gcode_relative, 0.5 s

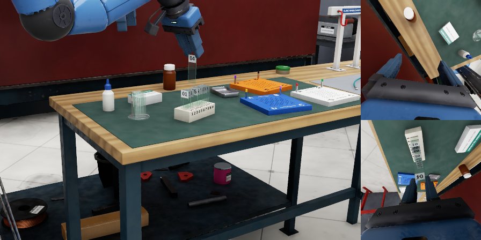R 620 -37 1042, 50 18 -84, -34 94 0, 24. L 590 299 1078, 9 0 -100, -66 -75 -6, 94. Camera -32 -1042 1230, 50 81 -30, 85 -52 1

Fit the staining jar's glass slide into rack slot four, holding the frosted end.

T1 G91 G1 X0.1 Y-0.8 Z-38.0 A-0.1 B0.5 C0.5 S20.5
